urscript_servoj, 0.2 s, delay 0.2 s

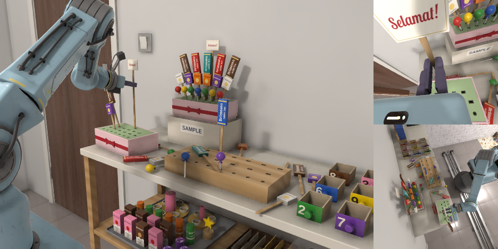R joints -16 52 38 85 77 -77 143, 710 344 241, 97 -9 -24, -9 -100 1, 7. Torso joints 505. Base. Camera -96 -557 391, 76 60 -25, 62 -78 1
servoj([-0.2813, 0.9024, 0.6595, 1.4803, 1.3368, -1.3380, 2.4902])
rq_move(232)
set_torso([0.505])
set_base([0.000, 0.000, 0.0000])

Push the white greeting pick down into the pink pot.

servoj([-0.2943, 0.9426, 0.6345, 1.4938, 1.3052, -1.3579, 2.5538])
rq_move(255)
set_base([0.000, 0.000, -0.0001])
